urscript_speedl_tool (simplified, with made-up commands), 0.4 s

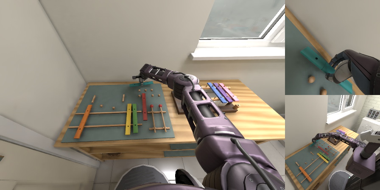R -9 494 584, 0 100 0, -20 0 98, 21, tips 13 22 104, 20 56 105, 5 56 105, -8 34 52, -17 33 47. Base. Head -13 47. Camera 553, 0 74 68, 100 0 0

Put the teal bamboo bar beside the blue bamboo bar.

speedl(in_tool([-0.087, -0.103, -0.090, -0.01, -0.01, -0.72]), a=5)
rq_move(233)
set_thumb([0.000, 0.000, 0.000])
set_index([0.000, 0.000, 0.000])
set_middle([0.000, 0.000, 0.000])
set_ring([0.000, 0.000, -0.007])
set_little([-0.001, -0.001, -0.005])
set_base([0.000, 0.000, 0.000])
set_head([0.00, 0.00])
